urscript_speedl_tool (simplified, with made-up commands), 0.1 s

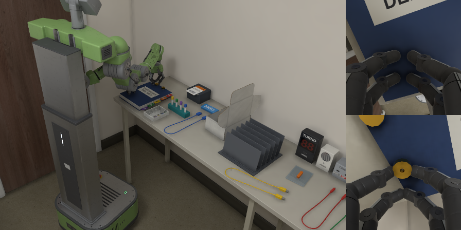R -92 1150 2161, -4 99 11, -95 0 -33, 17, tips 18 -17 145, 18 16 145, -18 4 146, -18 -5 145. L -252 1149 2018, 12 99 5, 38 0 -92, 8, tips 18 12 147, 18 -12 147, -18 -12 146, -18 12 146. Base. Camera 1198, 1 55 83, 100 -2 0

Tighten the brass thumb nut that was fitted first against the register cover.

right: speedl(in_tool([0.001, -0.024, -0.008, 0.14, 0.10, 1.16]), a=5)
right: rq_move(250)
right: set_thumb([0.000, 0.000, 0.000])
right: set_index([0.000, 0.000, 0.000])
right: set_middle([0.000, 0.000, 0.000])
right: set_ring([0.000, 0.000, 0.000])
left: speedl(in_tool([0.000, 0.000, 0.000, 0.00, 0.00, 0.00]), a=5)
left: rq_move(238)
left: set_thumb([0.000, 0.000, 0.000])
left: set_index([0.000, 0.000, 0.000])
left: set_middle([0.000, -0.009, 0.000])
left: set_ring([0.000, 0.000, 0.000])
set_base([0.000, 0.000, 0.00])
